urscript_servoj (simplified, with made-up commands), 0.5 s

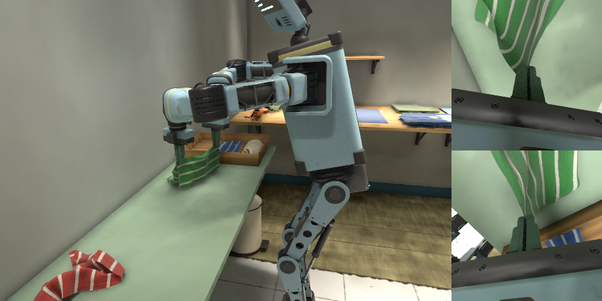R joints 107 3 -103 95 91 -76 20, 384 60 132, 0 1 -100, 95 -31 0, 2. L joints 102 53 -98 106 85 -81 -54, 458 273 131, 0 0 -100, -95 32 0, 2. Torso joints 485. Base. Camera -32 1307 548, 27 -91 -32, -96 -28 -3
right: servoj([1.8679, 0.0564, -1.8000, 1.6665, 1.5813, -1.3333, 0.3515])
right: rq_move(250)
left: servoj([1.7866, 0.9215, -1.7071, 1.8547, 1.4881, -1.4130, -0.9491])
left: rq_move(250)
set_torso([0.485])
set_base([0.000, 0.000, 0.0000])

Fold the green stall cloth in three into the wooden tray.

right: servoj([1.9818, 0.1073, -1.6979, 1.6627, 1.7071, -1.4469, 0.2075])
right: rq_move(249)
left: servoj([1.9108, 0.9110, -1.6321, 1.8584, 1.6125, -1.5682, -0.8696])
left: rq_move(248)
